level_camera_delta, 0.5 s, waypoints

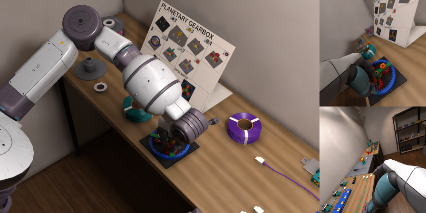R 219 869 325, 65 62 43, 54 2 -84, 119, tips 21 -14 152, 30 130 154, 6 130 155. L 46 1083 849, 0 100 0, 55 0 -84, 17, tips 22 -41 152, 34 -78 154, 9 -77 154. Base. Camera 1143, 0 72 69, 100 0 0

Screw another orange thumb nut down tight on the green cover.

R500500500t500500500m500500500 L500506500500500500485t500491497i499505499m500505498 B500500500
